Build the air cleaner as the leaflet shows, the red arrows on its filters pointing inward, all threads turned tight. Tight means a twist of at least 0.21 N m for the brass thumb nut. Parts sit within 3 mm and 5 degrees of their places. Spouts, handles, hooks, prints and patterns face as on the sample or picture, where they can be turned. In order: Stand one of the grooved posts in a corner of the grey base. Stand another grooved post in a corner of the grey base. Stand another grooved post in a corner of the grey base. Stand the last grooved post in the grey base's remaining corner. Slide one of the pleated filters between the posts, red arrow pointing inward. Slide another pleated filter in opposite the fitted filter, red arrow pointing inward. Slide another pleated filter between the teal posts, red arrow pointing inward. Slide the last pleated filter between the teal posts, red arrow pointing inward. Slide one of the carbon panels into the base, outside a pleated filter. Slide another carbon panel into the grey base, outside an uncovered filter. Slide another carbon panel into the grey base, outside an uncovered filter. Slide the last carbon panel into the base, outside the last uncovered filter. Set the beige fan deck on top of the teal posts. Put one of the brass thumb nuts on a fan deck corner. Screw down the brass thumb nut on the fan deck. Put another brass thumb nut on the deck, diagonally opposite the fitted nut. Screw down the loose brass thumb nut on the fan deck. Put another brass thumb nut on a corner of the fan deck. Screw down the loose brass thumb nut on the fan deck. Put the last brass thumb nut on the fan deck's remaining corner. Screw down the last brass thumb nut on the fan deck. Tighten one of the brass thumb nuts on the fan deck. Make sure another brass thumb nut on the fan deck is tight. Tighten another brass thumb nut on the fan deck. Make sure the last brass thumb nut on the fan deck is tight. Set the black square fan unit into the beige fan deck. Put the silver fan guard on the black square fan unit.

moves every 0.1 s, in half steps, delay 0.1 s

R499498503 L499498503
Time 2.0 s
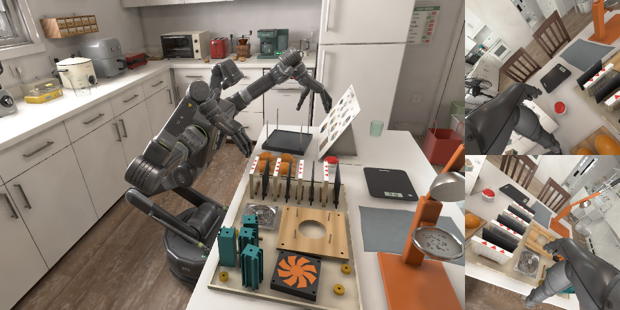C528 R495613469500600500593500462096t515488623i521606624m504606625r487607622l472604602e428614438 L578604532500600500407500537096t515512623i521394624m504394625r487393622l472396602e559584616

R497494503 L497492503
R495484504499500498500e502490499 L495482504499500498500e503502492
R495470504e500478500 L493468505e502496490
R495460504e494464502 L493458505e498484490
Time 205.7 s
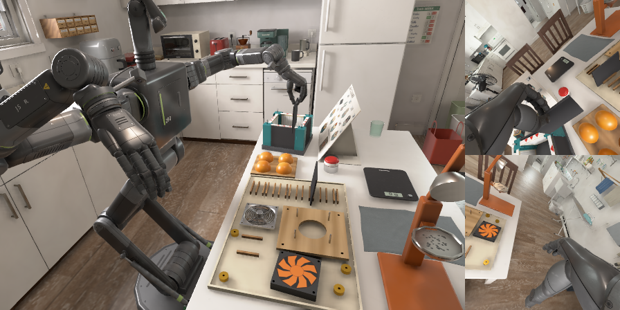C528 R454574368500600500578500437096t515488623i521606624m504606625r487607622l472604602e367563376 L563601558502600499407502537001t516463624i524446625m507447625r490458556l478458551e483566624

L464488609
L464490609502504500500e414524525
Re505506497 L462490609502506500500e422530519
L463492607500506500500
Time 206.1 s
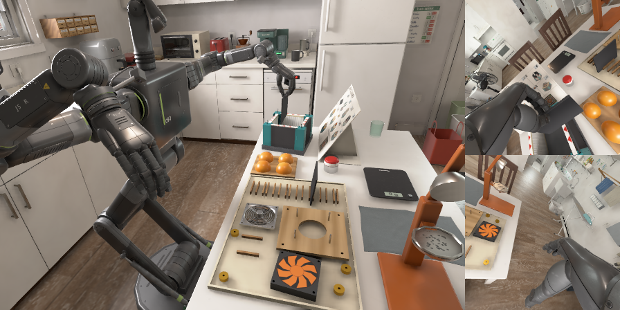C528 R454574368500600500578500437096t515488623i521606624m504606625r487607622l472604602e367564375 L555599581502600499408502540001t516463624i524446625m507447625r490458556l478458551e466571629

L465496608500506500500
L465504606
L467514596
L472526580500502500500e453520500
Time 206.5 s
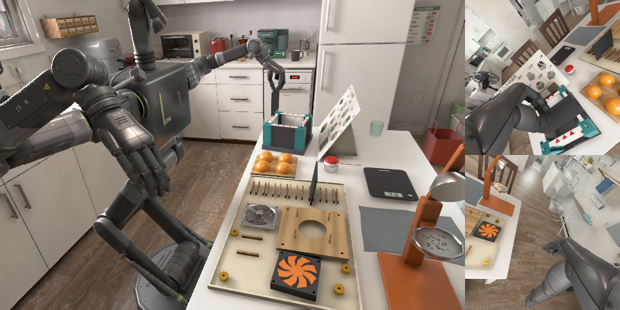C528 R454574368500600500578500437096t515488623i521606624m504606625r487607622l472604602e367564375 L547600605503600499410503543001t516463624i524446625m507447625r490458556l478458551e453575631

L486536546e470518499
L497534516
L502524500
L502510498502500500500
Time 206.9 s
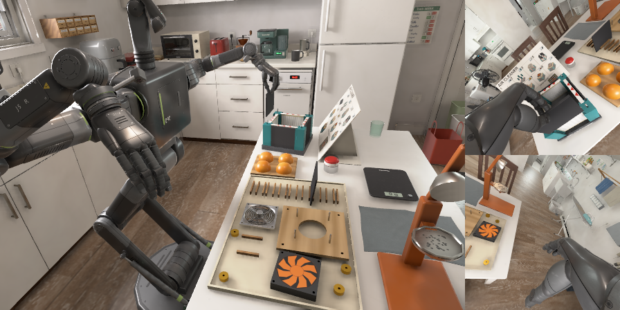C528 R454574368500600500578500437096t515488623i521606624m504606625r487607622l472604602e367564375 L545606611503600499410503544001t516463624i524446625m507447625r490458556l478458551e449577631

hold
hold
hold
hold
L503498496
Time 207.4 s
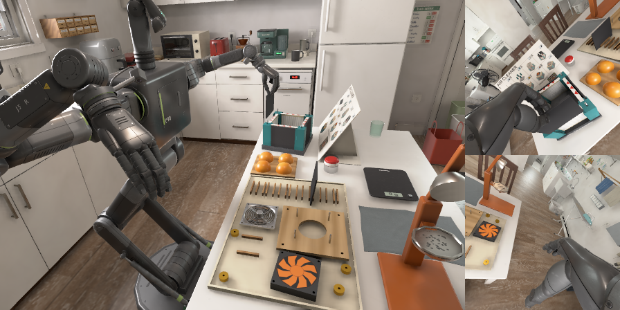C528 R454574368500600500578500437096t515488623i521606624m504606625r487607622l472604602e367564375 L545607611503600499410503544001t516463624i524446625m507447625r490458556l478458551e449577631

L503498494
L503498494
hold
hold
L503510494505506497500
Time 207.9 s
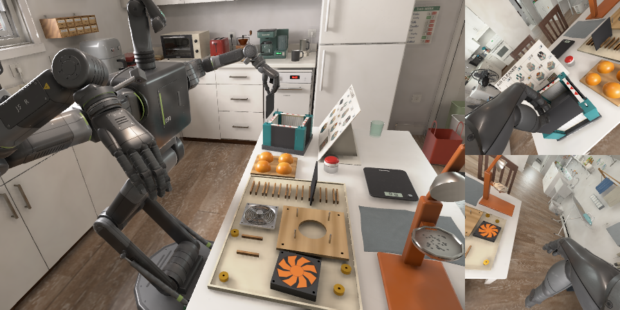C528 R454574368500600500578500437096t515488623i521606624m504606625r487607622l472604602e367564375 L545607611503600499410503544001t516463624i524446625m507447625r490458556l478458551e449577631

L504520491507512493500
L503516492507510495500
hold
hold
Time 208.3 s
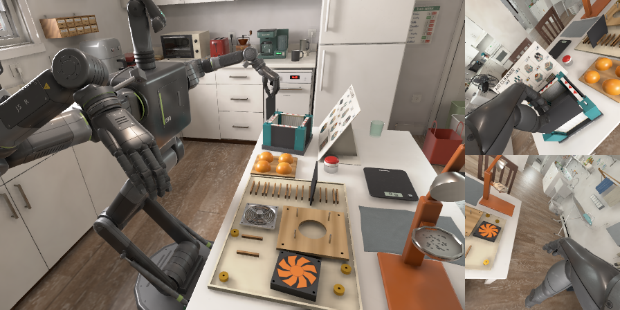C528 R454574368500600500578500437096t515488623i521606624m504606625r487607622l472604602e367564375 L545609610506600503413503549001t516463624i524446625m507447625r490458556l478458551e448577631

hold
hold
L502500498
L502504500
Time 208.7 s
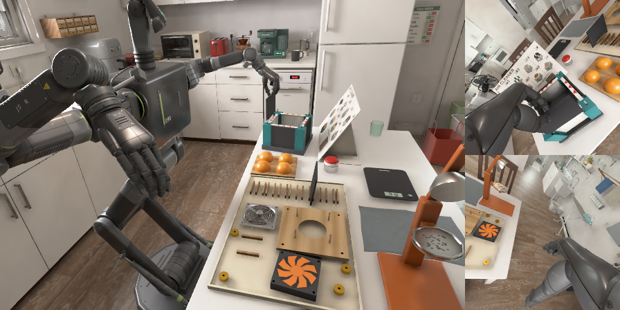C528 R454574368500600500578500437096t515488623i521606624m504606625r487607622l472604602e367564375 L545609610506600503413504549001t516463624i524446625m507447625r490458556l478458551e448577631

L502506500
L500510500502498502500
L500510500
L500510498
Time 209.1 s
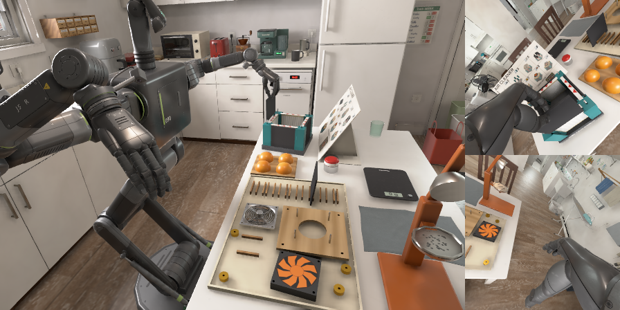C528 R454574368500600500578500437096t515488623i521606624m504606625r487607622l472604602e367564375 L545611610505600504413502548001t516463624i524446625m507447625r490458556l478458551e448577631

L499506494
L499502492
L501504494
L502506498498500500500
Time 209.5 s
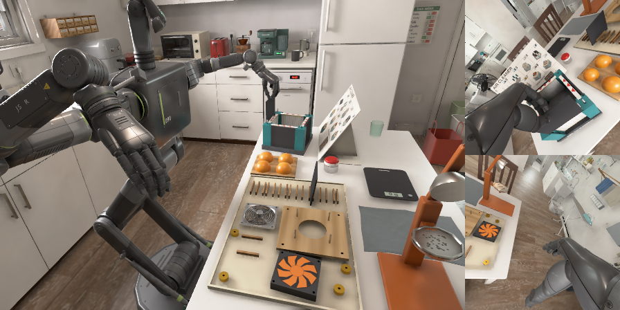C528 R454574368500600500578500437096t515488623i521606624m504606625r487607622l472604602e367564375 L545612609505600504412502548001t516463624i524446625m507447625r490458556l478458551e448577631

L504510503
L503510505498500502500
L504508503498500502500
hold
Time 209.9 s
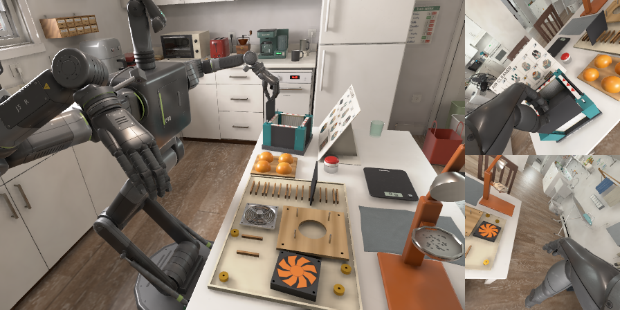C528 R454574368500600500578500437096t515488623i521606624m504606625r487607622l472604602e367564375 L545615610504600502413503548001t516463624i524446625m507447625r490458556l478458551e448577631

hold
hold
L502510502498502502500
L503524505495502503500
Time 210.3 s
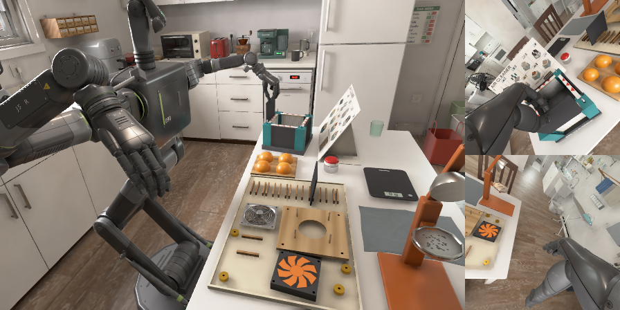C528 R454574368500600500578500437096t515488623i521606624m504606625r487607622l472604602e367564375 L545616610504600501413503549001t516463624i524446625m507447625r490458556l478458551e448577631

L503544505e502510498
L502558502
L502570500
L500576498
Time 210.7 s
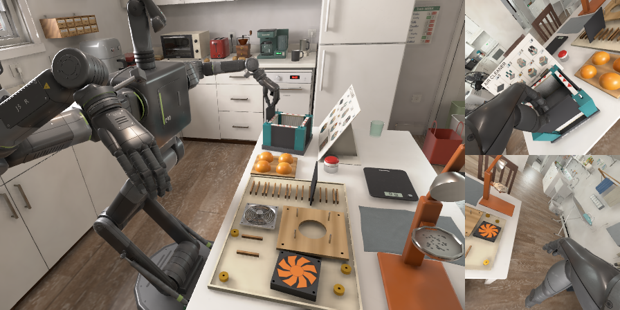C528 R455574368500600500578500437096t515488623i521606624m504606625r487607622l472604602e367564376 L545627611503600499413503549001t516463624i524446625m507447625r490458556l478458551e448578630

L500568498
L500552498
L502532498
L502516498
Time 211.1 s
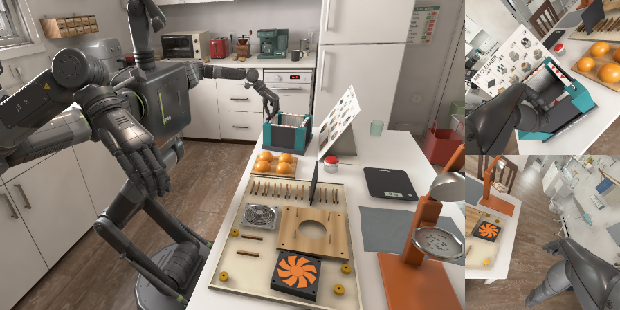C528 R454574368500600500578500437096t515488623i521606624m504606625r487607622l472604602e367564376 L545638611503600499413503549001t516463625i524446625m507447625r490458556l478458551e449578630

Lt499489496m499507496r500499500
hold
hold
L502500500500500500500
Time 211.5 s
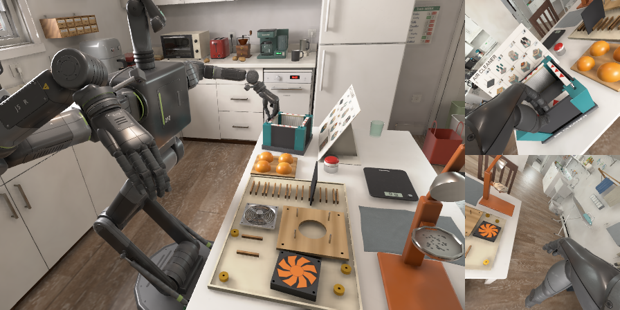C528 R454574368500600500578500437096t515488623i521606624m504606625r487607622l472604602e367564376 L545638611503600499413503549001t515463624i524446625m506447625r490457556l478458551e449578630

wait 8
Lt500495499i499502500m500503499
Lt500501500i500499500m500499500
L502502500
Lt500501500i500498500m500498500
Lt500502500i500497500m500498500
Lt500503500i500496500m500497500
